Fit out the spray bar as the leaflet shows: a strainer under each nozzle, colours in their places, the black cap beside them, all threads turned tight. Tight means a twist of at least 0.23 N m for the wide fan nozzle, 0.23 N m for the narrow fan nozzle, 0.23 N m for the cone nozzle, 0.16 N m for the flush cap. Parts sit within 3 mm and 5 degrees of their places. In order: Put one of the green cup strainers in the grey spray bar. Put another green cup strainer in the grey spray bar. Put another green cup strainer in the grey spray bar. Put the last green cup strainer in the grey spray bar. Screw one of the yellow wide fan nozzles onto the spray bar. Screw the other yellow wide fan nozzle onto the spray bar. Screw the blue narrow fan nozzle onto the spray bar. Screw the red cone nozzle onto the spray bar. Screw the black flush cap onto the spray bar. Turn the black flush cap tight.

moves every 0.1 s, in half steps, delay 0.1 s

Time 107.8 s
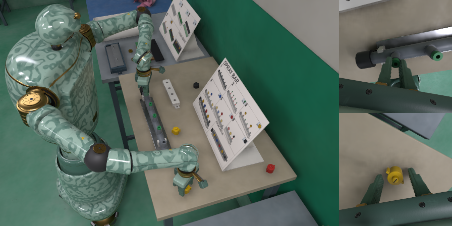C547 R511760383500600500444500417052e441689372 L466742505500600500486500401016e462674576

R500504500
R500500500
R500500500500500500460 L498500500500500500520
R498498500500500500460
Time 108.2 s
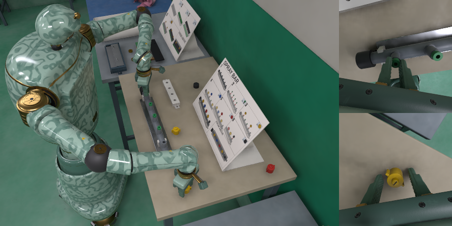C547 R511761383500600500443500418052e441689372 L466742505500600500486500401028e462674576

R498498500500500500460
hold
hold
R500500502500500500469
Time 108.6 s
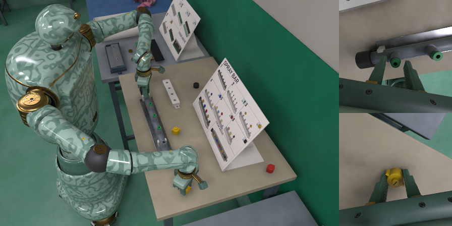C547 R511761383500600500443500418029e441689372 L466742505500600500486500401036e462674576

R500496502 L500496502
R498476500 L500482502
R498452504 L502464504
R493424515500498500500 L513444515
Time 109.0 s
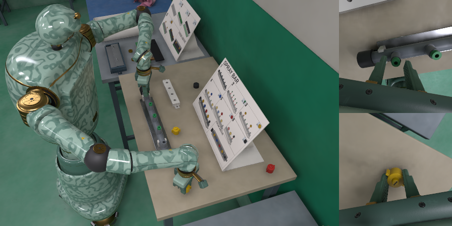C547 R511756383500600500443500418029e440686371 L466738505500600500486500401036e461672577

R487406535500496500500 L530432530
R479410559500492500500 L546444548
R472428580500490502500 L556464557
R466448596500490502500 L548482550
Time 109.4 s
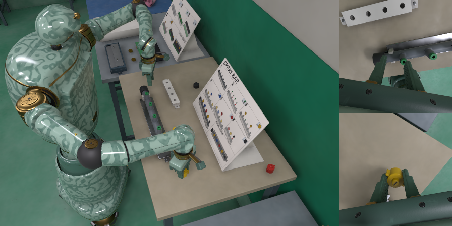C547 R506739394501600499448500415029e439676368 L475727514500600500486500401036e455667584

R464464603502490502500 L533494537
R461476607502490502500e513496517 L517498519
R459486609502490500500
R461494611500490500500
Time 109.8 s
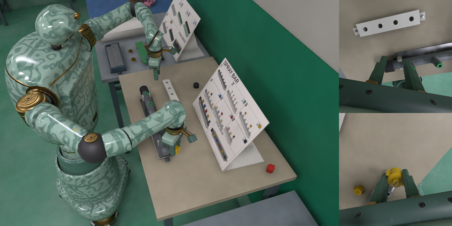C547 R498733416501600499454500411029e441674371 L480726519500600500486500401036e453667587

R461498611500490502500
R461500611502490502500
R462500605502490500500
R469500584502492500500
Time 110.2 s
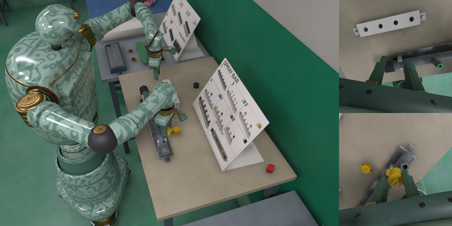C547 R490733439500600499460499408029e447674381 L480726519500600500486500401036e453667587

R479498559500494500500
R490498529
R495500510
hold
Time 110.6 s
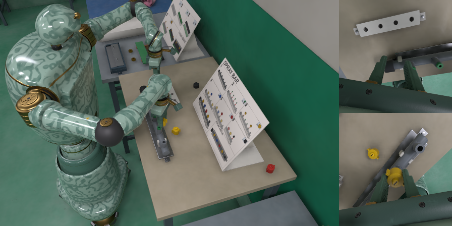C547 R487733447500600499463499407029e449674386 L480726519500600500486500401036e453667587

hold
R500498500
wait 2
R490506501
R482514503
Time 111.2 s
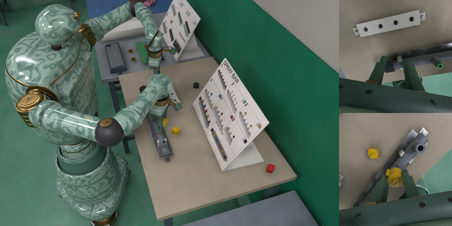C547 R487733447500600499463499407029e449674385 L480726519500600500486500401036e453667587

R478522504500502500500
R482526503
R488526501502502500500
R496522500
